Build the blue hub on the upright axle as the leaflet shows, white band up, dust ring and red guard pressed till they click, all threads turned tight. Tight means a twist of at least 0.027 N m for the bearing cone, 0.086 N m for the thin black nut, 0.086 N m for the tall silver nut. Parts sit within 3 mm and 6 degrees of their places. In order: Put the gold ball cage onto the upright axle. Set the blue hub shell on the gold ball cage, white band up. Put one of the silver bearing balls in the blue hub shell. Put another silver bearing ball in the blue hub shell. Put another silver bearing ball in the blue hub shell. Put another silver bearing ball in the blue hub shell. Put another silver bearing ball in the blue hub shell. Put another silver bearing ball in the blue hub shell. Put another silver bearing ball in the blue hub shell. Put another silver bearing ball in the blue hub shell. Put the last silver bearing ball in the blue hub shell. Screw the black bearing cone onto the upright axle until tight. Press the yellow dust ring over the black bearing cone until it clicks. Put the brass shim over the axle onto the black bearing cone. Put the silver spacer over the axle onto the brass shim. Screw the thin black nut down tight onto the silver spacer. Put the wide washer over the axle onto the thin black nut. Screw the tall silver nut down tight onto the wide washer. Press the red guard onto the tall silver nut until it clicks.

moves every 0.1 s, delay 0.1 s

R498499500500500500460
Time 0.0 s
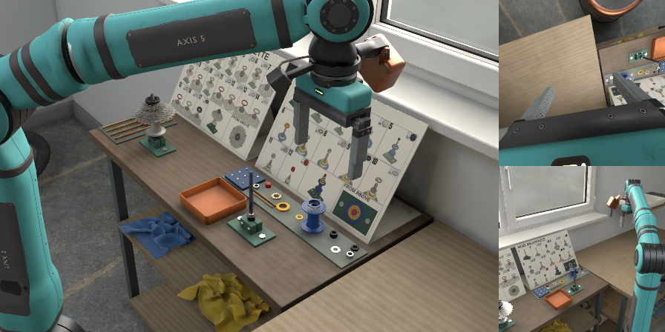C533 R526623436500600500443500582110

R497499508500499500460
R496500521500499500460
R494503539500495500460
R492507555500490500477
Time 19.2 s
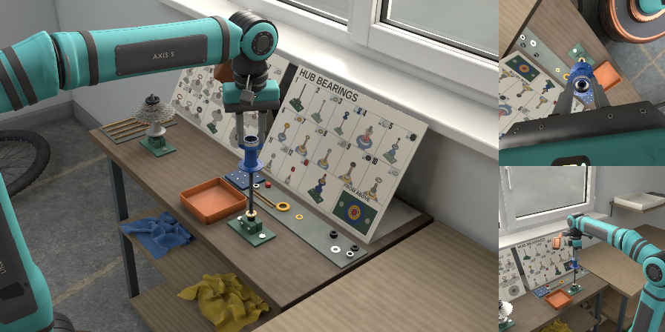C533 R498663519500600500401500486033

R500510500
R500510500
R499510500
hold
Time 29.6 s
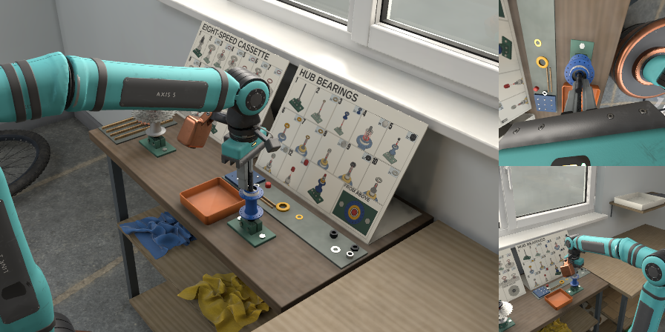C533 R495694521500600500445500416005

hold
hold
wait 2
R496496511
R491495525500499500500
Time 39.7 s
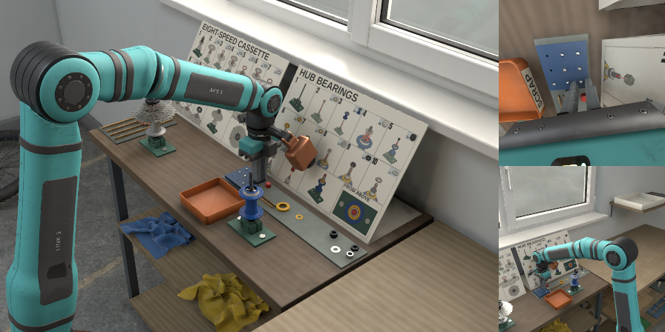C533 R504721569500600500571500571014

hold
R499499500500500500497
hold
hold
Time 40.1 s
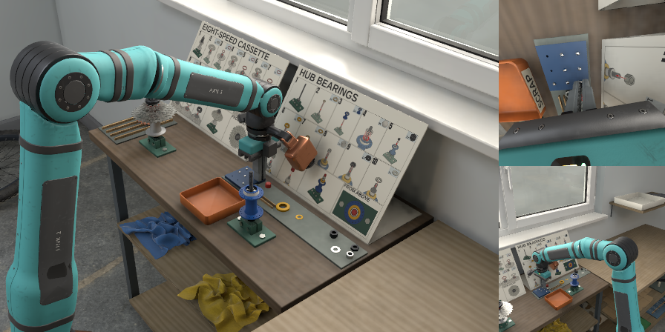C533 R504721569500600500571500570005

R500499499500500500508
hold
hold
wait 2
R501487494500497499500
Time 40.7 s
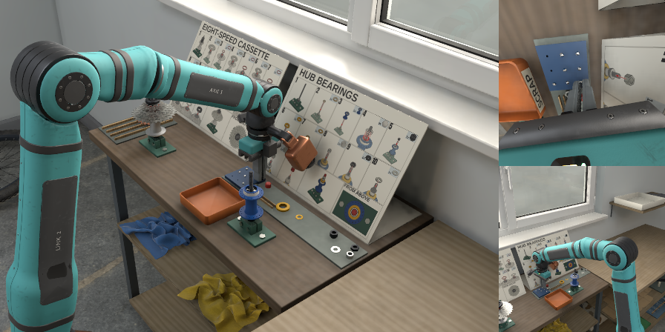C533 R504721569500600500571501570005

R502473486500493499500
R504458471501482499500
R506450457501471500500
R507449445500462500500
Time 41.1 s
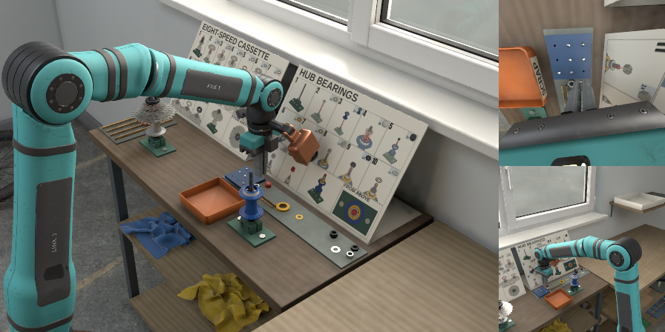C533 R505714565500600500564500577005

R507451438500458500500
R505455433499464500500
R503460430499472500500
R498468430
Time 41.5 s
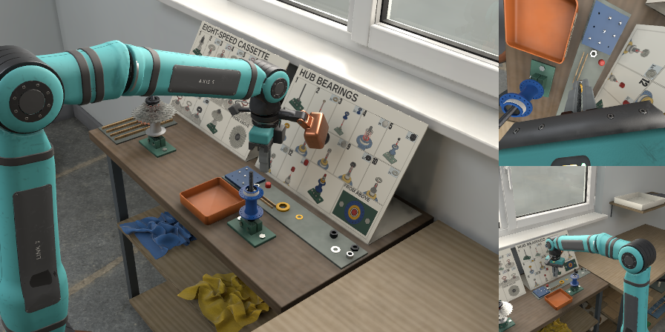C533 R507699547500600500529500596005

R495477432500491500500
R490487440
R488495449
R487501462499500500500
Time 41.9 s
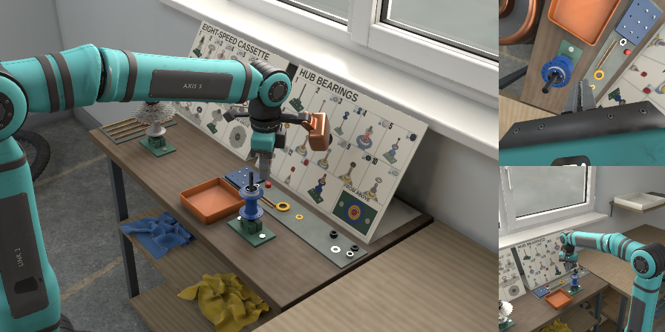C533 R506692527500600501518499598005

R488504473
R492503484
hold
hold
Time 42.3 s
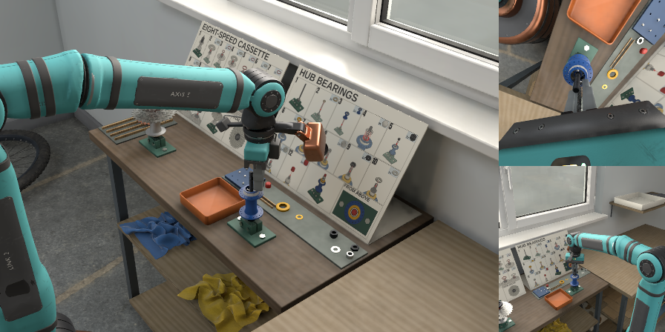C533 R502693519500600500518500598005

hold
hold
R498499500500500500510
R499499500500500500509
hold
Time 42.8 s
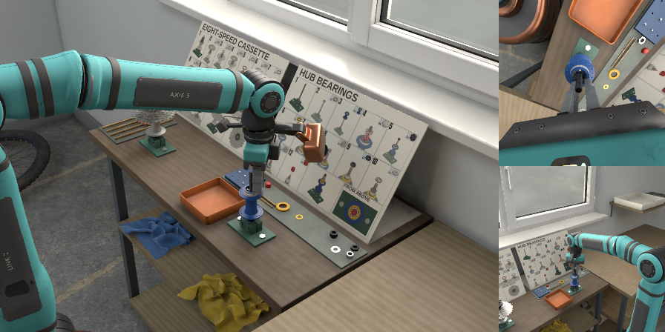C533 R502694518500600500519500598015

hold
R499499499
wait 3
R507497507
R514495517
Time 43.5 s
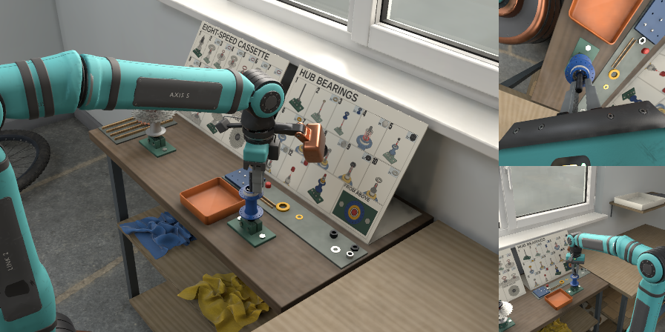C533 R502694518500600500519500598014

R517496534
R515500549
R505506559500503500500
R497512565501507499500
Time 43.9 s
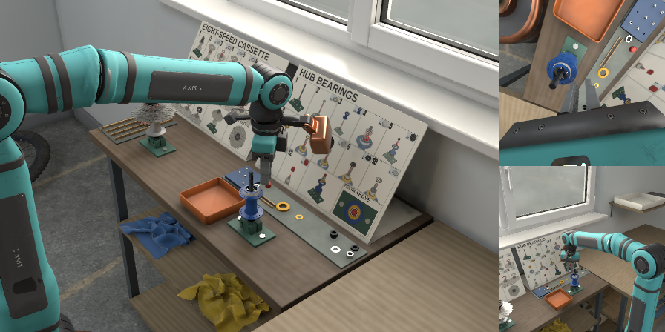C533 R507693528500600500519501598014

R489517566501517499500
R483521565501527499500
R480526563501536500500
R477529561501541500500
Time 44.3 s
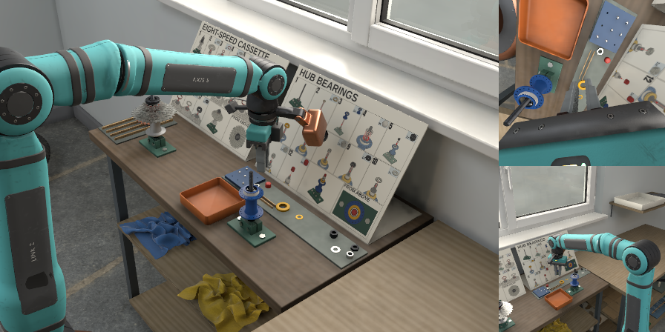C533 R505698548500600500535500594014

R477534557501541500500
R477536551500537500500
R481537539500527501500
R486533527500517501500
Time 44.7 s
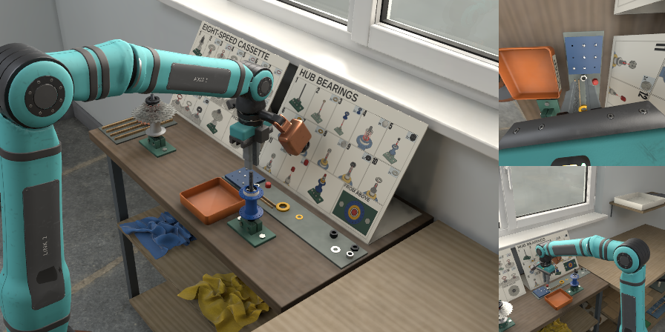C533 R498708565501600499570500572014

R492523515501509500500
R496512506501504500500
hold
hold
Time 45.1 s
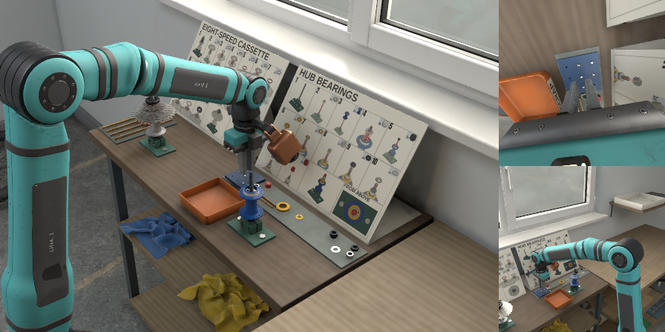C533 R496716570500600500577500563014

hold
hold
R500505500
R500511500
R500514500
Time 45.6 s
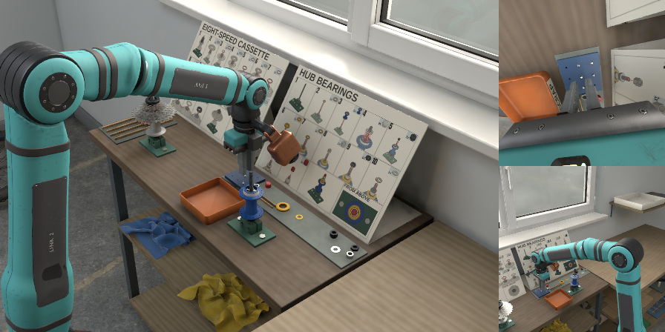C533 R496717570500600500577500563014

R500513499
R499508499
hold
hold
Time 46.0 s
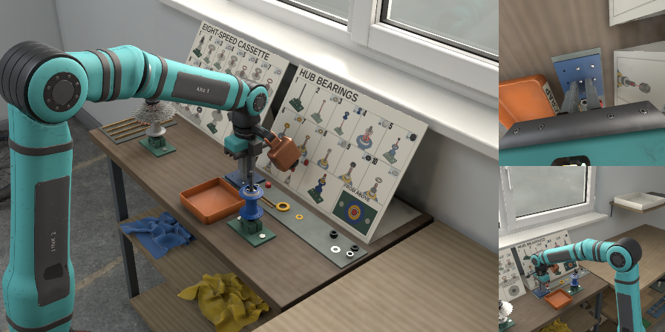C533 R496721570500600500577500563014

hold
hold
R500499499500500500493
hold
hold
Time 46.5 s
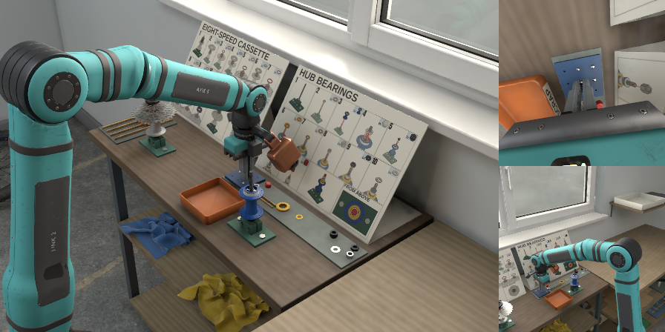C533 R496721570500600500577500563006

R500499499500500500497
hold
hold
R500499499500500500508
hold
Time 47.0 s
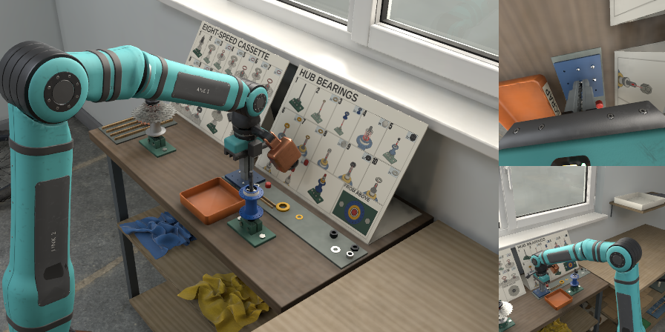C533 R496721570500600500577500563005

hold
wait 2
R498487495
R496475488
R491461475
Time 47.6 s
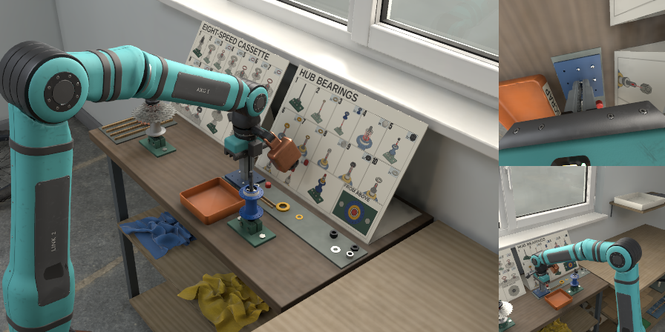C533 R496721570500600500577500563005

R487455461
R484454449
R483456441
R484460436
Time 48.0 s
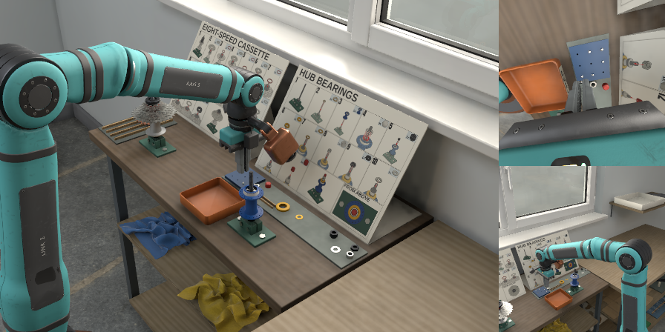C533 R493709561500600500577500563005

R484464434500501500500
R486468432500509500500
R488471430499519500500
R492474430499531500500
